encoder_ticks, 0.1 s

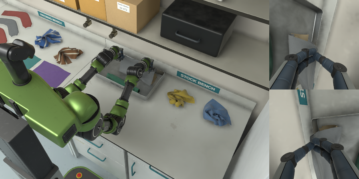R joints -11 28 81 -23 -31 -157, 814 -112 170, 64 1 -77, -77 2 -64, 0, tips 0 -8 145, 12 4 146, -12 4 147. L joints -12 26 84 -29 -33 -150, 801 117 168, 64 1 -76, 76 8 64, 0, tips 0 6 145, 12 -3 146, -12 -3 147. Torso joints 696. Base. Camera -279 -707 1437, 53 35 -77, 54 -84 -1
1918,2361,2973,1787,1698,265,0,0,-8,145,12,4,146,-12,4,147,1911,2338,3006,1723,1671,341,0,0,6,145,12,-3,146,-12,-3,147,696,0,0,2048

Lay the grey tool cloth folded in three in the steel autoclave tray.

1921,2383,2910,1762,1738,294,0,0,12,134,12,-12,139,-12,-13,138,1915,2360,2944,1698,1709,372,1,0,-14,134,12,12,138,-12,14,138,696,0,0,2048
